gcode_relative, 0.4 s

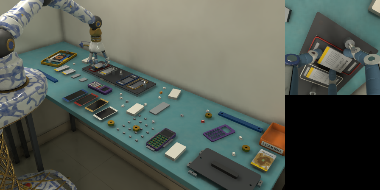R 625 92 837, 1 1 -100, 100 -2 1, 52, tips 0 -32 146, 29 18 147, -31 18 146. Base. Camera -365 -1036 1516, 67 53 -51, 63 -77 2

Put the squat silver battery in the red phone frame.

G91 G1 X0.0 Y0.2 Z-0.6 A0.0 B0.0 C0.0 S57.5
M100 (thumb) 0.0 -3.0 0.2
M100 (index) 1.7 1.3 0.2
M100 (middle) -1.8 1.4 0.2
